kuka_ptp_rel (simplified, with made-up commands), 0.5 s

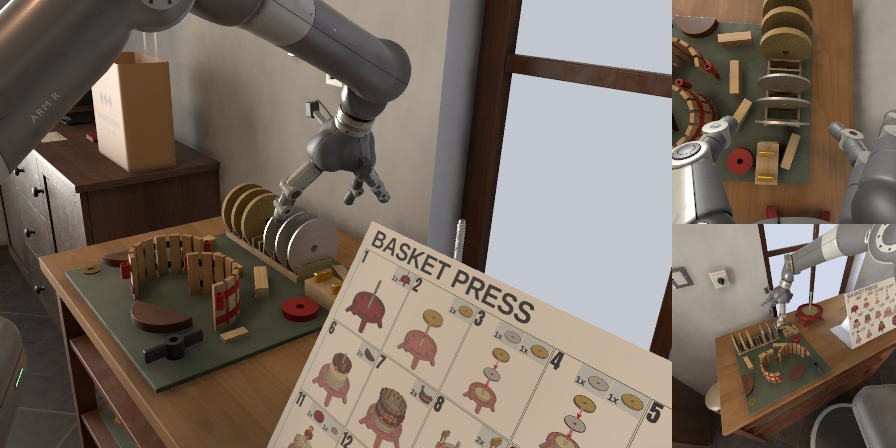R joints -25 42 8 73 4 75 -24, 582 451 953, -18 44 -88, 92 39 1, 126, tips 0 -75 176, 30 125 156, 0 73 178, -30 125 156. Torso joints 671. Base. Camera 345 -508 1316, 25 89 -38, 97 -26 3

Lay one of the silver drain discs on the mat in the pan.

PTP_REL {A1 0.52, A2 0.24, A3 0.67, A4 0.27, A5 1.12, A6 -0.36, A7 -0.80}
GRIP(126.2)
